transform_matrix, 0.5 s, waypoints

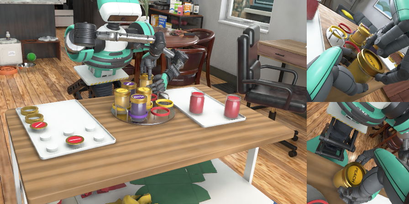R 420 -1 107, 0 0 -100, -95 31 0, 65, tips 15 6 125, 24 86 126, 6 86 125, -10 43 56, -22 42 51. L 421 1 53, -32 -91 -25, -94 33 -1, 60, tips 15 -10 125, 21 -84 125, 5 -85 126, -13 -85 122, -27 -80 109. Base. Camera 1612 -965 580, -71 60 -37, 63 77 6
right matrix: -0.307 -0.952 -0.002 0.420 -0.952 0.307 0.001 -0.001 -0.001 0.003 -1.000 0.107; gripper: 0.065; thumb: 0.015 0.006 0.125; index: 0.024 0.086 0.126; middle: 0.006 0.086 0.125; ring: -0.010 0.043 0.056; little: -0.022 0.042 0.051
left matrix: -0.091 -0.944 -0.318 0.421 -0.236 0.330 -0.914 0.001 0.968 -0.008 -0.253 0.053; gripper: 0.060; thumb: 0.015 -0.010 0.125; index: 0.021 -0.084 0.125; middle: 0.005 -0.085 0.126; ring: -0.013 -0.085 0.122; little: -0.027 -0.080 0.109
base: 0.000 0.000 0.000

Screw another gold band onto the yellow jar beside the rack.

right matrix: -0.994 -0.112 0.014 0.423 -0.112 0.994 0.009 -0.003 -0.015 0.007 -1.000 0.106; gripper: 0.051; thumb: 0.016 0.022 0.124; index: 0.023 0.080 0.126; middle: 0.006 0.076 0.124; ring: -0.010 0.044 0.055; little: -0.021 0.041 0.051
left matrix: -0.086 -0.944 -0.318 0.421 -0.231 0.329 -0.916 0.002 0.969 -0.005 -0.246 0.053; gripper: 0.045; thumb: 0.018 -0.051 0.115; index: 0.020 -0.062 0.123; middle: 0.004 -0.072 0.123; ring: -0.013 -0.079 0.121; little: -0.028 -0.080 0.109
